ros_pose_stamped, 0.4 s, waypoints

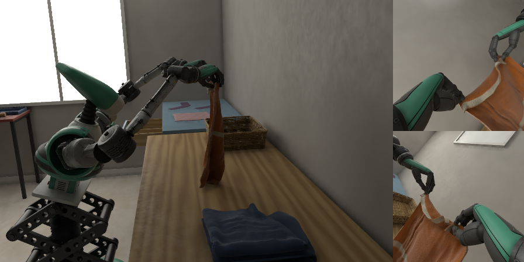R 655 -120 1211, 50 47 -73, 52 51 68, 1, tips 21 46 121, 23 65 127, 4 59 125, -12 53 122, -27 56 109. L 655 100 1215, 58 -37 -73, -60 40 -69, 0, tips 12 -49 123, 22 -48 125, 3 -53 127, -13 -47 122, -28 -49 109. Base. Camera 475 -1582 1393, 7 97 -24, 100 -8 -4
right_pose: {position: {x: 0.6549, y: -0.1199, z: 1.2107}, orientation: {x: 0.363, y: 0.857, z: 0.334, w: 0.148}}
right_gripper: {position: 0.0006}
right_thumb: {thumb_x: 0.0211, thumb_y: 0.0463, thumb_z: 0.1209}
right_index: {index_x: 0.0229, index_y: 0.0648, index_z: 0.1267}
right_middle: {middle_x: 0.0040, middle_y: 0.0588, middle_z: 0.1255}
right_ring: {ring_x: -0.0124, ring_y: 0.0534, ring_z: 0.1219}
right_little: {little_x: -0.0274, little_y: 0.0556, little_z: 0.1093}
left_pose: {position: {x: 0.6550, y: 0.0998, z: 1.2150}, orientation: {x: -0.441, y: 0.818, z: -0.324, w: 0.179}}
left_gripper: {position: 0.0000}
left_thumb: {thumb_x: 0.0121, thumb_y: -0.0492, thumb_z: 0.1228}
left_index: {index_x: 0.0216, index_y: -0.0477, index_z: 0.1248}
left_middle: {middle_x: 0.0027, middle_y: -0.0528, middle_z: 0.1269}
left_ring: {ring_x: -0.0126, ring_y: -0.0468, ring_z: 0.1218}
left_little: {little_x: -0.0277, little_y: -0.0490, little_z: 0.1093}
base: {forward: 0.0000, left: 0.0000, turn_left: 0.000}

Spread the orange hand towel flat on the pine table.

right_pose: {position: {x: 0.6765, y: -0.1264, z: 1.2565}, orientation: {x: 0.368, y: 0.841, z: 0.361, w: 0.165}}
right_gripper: {position: 0.0000}
right_thumb: {thumb_x: 0.0192, thumb_y: 0.0687, thumb_z: 0.1089}
right_index: {index_x: 0.0204, index_y: 0.0424, index_z: 0.1180}
right_middle: {middle_x: 0.0048, middle_y: 0.0513, middle_z: 0.1209}
right_ring: {ring_x: -0.0124, ring_y: 0.0542, ring_z: 0.1219}
left_pose: {position: {x: 0.6777, y: 0.1017, z: 1.2596}, orientation: {x: -0.441, y: 0.815, z: -0.328, w: 0.182}}
left_thumb: {thumb_x: 0.0192, thumb_y: -0.0779, thumb_z: 0.1064}
left_index: {index_x: 0.0186, index_y: -0.0305, index_z: 0.1164}
left_middle: {middle_x: 0.0047, middle_y: -0.0411, middle_z: 0.1199}
left_ring: {ring_x: -0.0126, ring_y: -0.0475, ring_z: 0.1218}
base: {forward: 0.0000, left: -0.0001, turn_left: 0.000}
